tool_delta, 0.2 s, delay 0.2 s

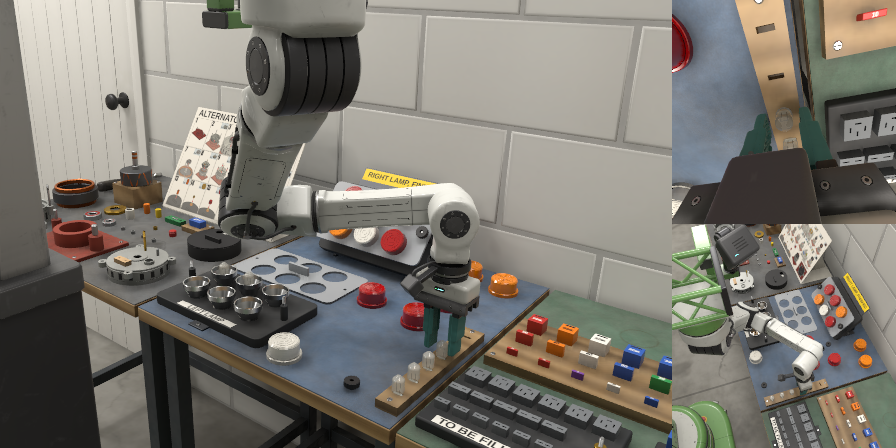R 190 567 976, 0 100 0, 78 0 -62, 34. Base. Camera 613, 1 35 94, 100 -2 0

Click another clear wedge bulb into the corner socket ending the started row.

R500500500500500500466 B500500500
